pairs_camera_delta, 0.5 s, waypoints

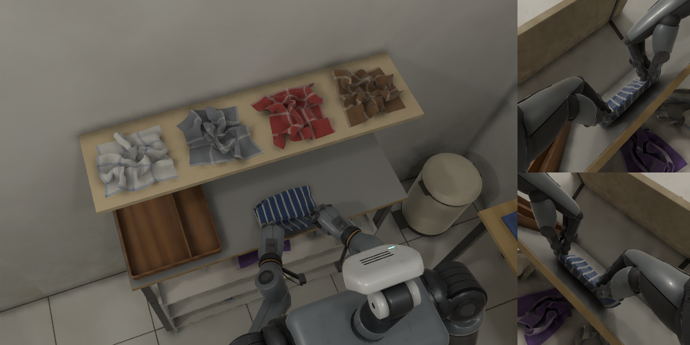R 169 146 1579, -37 4 93, -52 -83 -18, 0, tips 15 39 125, 24 50 125, 6 51 126, -13 48 121. L 50 182 1558, -1 -6 100, -2 100 6, 0, tips 16 -41 125, 24 -53 126, 6 -50 126, -13 -48 121. Base. Camera 1501, 3 -48 -88

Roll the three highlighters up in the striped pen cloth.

R: position x=-8 y=-27 z=+0 rotation rx=-4.2 ry=+3.4 rz=-2.2 grip=+1 thumb thumb_x=+5 thumb_y=+25 thumb_z=-10 index index_x=-1 index_y=-13 index_z=-5 middle middle_x=+0 middle_y=-9 middle_z=-4 ring ring_x=+0 ring_y=+0 ring_z=+0 | L: position x=-7 y=-26 z=+0 rotation rx=-6.2 ry=-0.2 rz=+0.1 grip=+1 thumb thumb_x=+2 thumb_y=-14 thumb_z=-4 index index_x=-1 index_y=+8 index_z=-3 middle middle_x=+0 middle_y=+6 middle_z=-3 ring ring_x=+0 ring_y=+0 ring_z=+0 | base forward=+0 left=+0 turn_left=+0.0
